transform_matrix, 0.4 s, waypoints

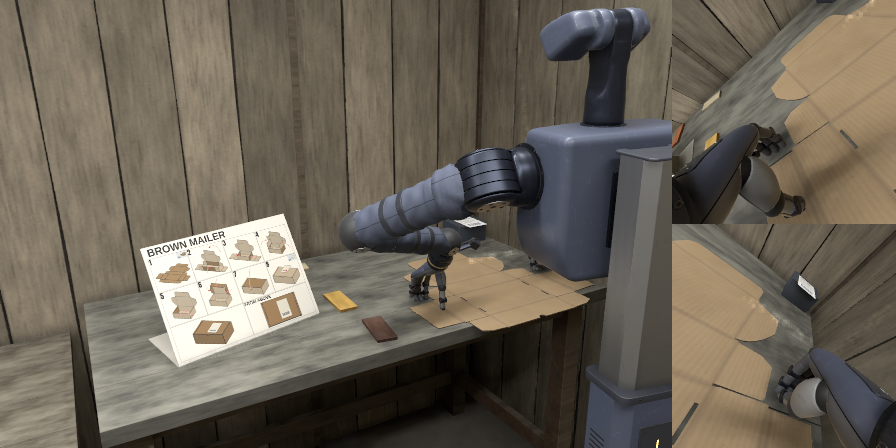R 637 -266 814, 5 0 -100, 100 2 5, 0, tips 13 46 122, 19 51 125, 4 50 125, -12 51 122, -28 53 109. L 507 143 818, -9 -2 -100, -98 -19 9, 74, tips 15 -2 124, 21 -91 125, 4 -91 125, -12 -92 122, -27 -93 108. Base. Camera -893 744 1522, 93 -22 -30, -24 -97 -4
right matrix: -0.022 0.998 0.055 0.637 1.000 0.022 0.003 -0.266 0.002 0.055 -0.998 0.814; gripper: 0.000; thumb: 0.013 0.046 0.122; index: 0.019 0.051 0.125; middle: 0.004 0.050 0.125; ring: -0.012 0.051 0.122; little: -0.028 0.053 0.109
left matrix: 0.192 -0.977 -0.091 0.507 -0.981 -0.191 -0.021 0.143 0.003 0.093 -0.996 0.818; gripper: 0.074; thumb: 0.015 -0.002 0.124; index: 0.021 -0.091 0.125; middle: 0.004 -0.091 0.125; ring: -0.012 -0.092 0.122; little: -0.027 -0.093 0.108
base: 0.000 0.000 0.000

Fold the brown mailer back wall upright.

right matrix: -0.028 0.998 0.051 0.631 1.000 0.028 -0.002 -0.261 -0.004 0.051 -0.999 0.812; thumb: 0.018 0.068 0.111; index: 0.020 0.035 0.118; middle: 0.005 0.042 0.121
left matrix: 0.192 -0.975 -0.111 0.502 -0.981 -0.191 -0.017 0.138 -0.004 0.112 -0.994 0.817; thumb: 0.015 -0.002 0.125; index: 0.021 -0.092 0.125; little: -0.027 -0.094 0.107
